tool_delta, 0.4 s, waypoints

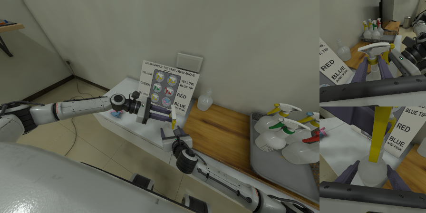R 61 555 318, -13 56 81, 99 0 16, 88. L 60 425 314, 94 34 -5, -4 -4 -100, 32. Base. Camera 998, 0 74 67, 100 0 0

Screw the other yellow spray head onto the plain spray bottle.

R500500500500500500494 L481502505501508500468 B500500500
